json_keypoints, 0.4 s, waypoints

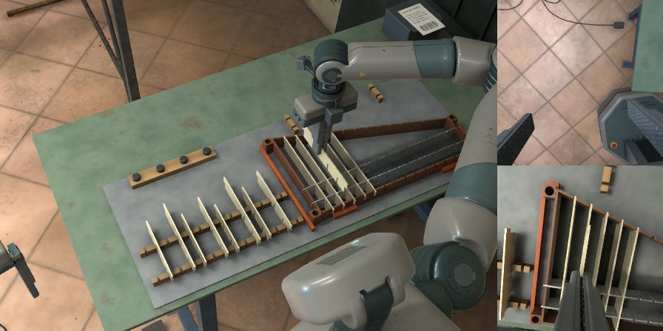R 510 -384 112, 0 1 -100, -21 -98 -1, 2. L 505 364 238, 0 0 -100, 0 -100 0, 128. Base. Camera -139 324 1257, 49 -38 -79, -61 -79 0
{"right": {"points": [510.0, -385.0, 232.4, 512.5, -372.9, 112.5, 507.9, -394.3, 112.3]}, "left": {"points": [505.1, 364.2, 358.3, 504.9, 290.0, 238.5, 504.8, 438.0, 238.2]}, "base": [0.0, 0.0, 0.000]}

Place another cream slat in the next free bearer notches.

{"right": {"points": [488.1, -485.6, 216.9, 490.1, -475.4, 96.9, 485.9, -494.9, 96.9]}, "left": {"points": [505.2, 363.6, 358.5, 505.0, 289.6, 238.5, 504.8, 437.5, 238.4]}, "base": [0.0, -0.1, 0.000]}
